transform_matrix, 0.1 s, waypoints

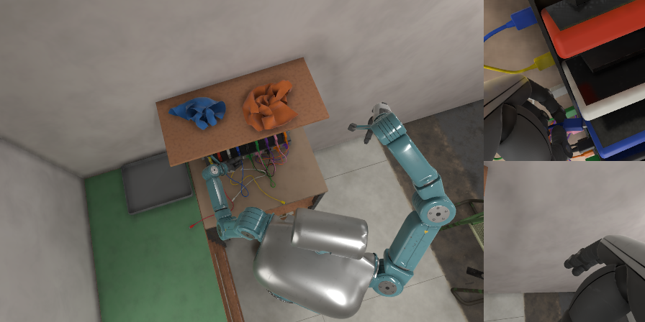R 470 -25 655, 0 0 -100, 100 0 0, 96, tips 15 -12 123, 21 106 124, 4 106 125. L 382 457 97, 87 -49 -5, 10 8 99, 0, tips 15 -48 101, 21 -58 108, 7 -45 63. Base. Camera -89 114 1653, 27 21 -94, 39 -92 -9
right matrix: -0.001 1.000 -0.001 0.470 1.000 0.001 0.000 -0.025 0.000 -0.001 -1.000 0.655; gripper: 0.096; thumb: 0.015 -0.012 0.123; index: 0.021 0.106 0.124; middle: 0.004 0.106 0.125
left matrix: 0.484 0.097 0.870 0.382 0.867 0.078 -0.492 0.457 -0.115 0.992 -0.047 0.097; gripper: 0.000; thumb: 0.015 -0.048 0.101; index: 0.021 -0.058 0.108; middle: 0.007 -0.045 0.063
base: 0.000 0.000 0.000

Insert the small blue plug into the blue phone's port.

right matrix: -0.001 1.000 -0.001 0.472 1.000 0.001 0.000 -0.023 0.000 -0.001 -1.000 0.654
left matrix: 0.488 0.066 0.870 0.391 0.870 0.050 -0.491 0.465 -0.076 0.997 -0.034 0.105; thumb: 0.019 -0.051 0.100; index: 0.021 -0.045 0.102; middle: 0.007 -0.045 0.062
